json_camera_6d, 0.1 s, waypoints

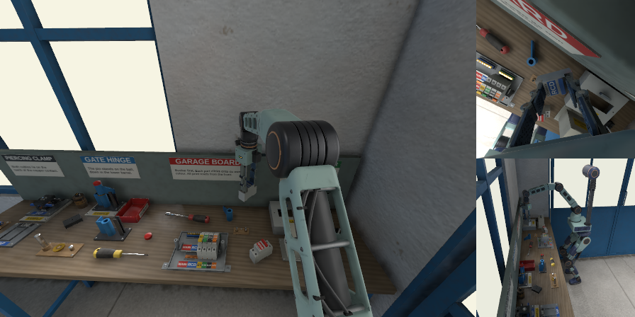R 44 110 743, 1 87 49, 69 -36 62, 44. Base. Camera 1505, 0 -89 -47
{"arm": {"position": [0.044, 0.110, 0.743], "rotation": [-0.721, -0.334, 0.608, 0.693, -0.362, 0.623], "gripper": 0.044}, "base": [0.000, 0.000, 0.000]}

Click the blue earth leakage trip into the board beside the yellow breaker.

{"arm": {"position": [0.026, 0.105, 0.726], "rotation": [-0.563, -0.399, 0.724, 0.827, -0.285, 0.485], "gripper": 0.033}, "base": [0.000, 0.000, 0.000]}
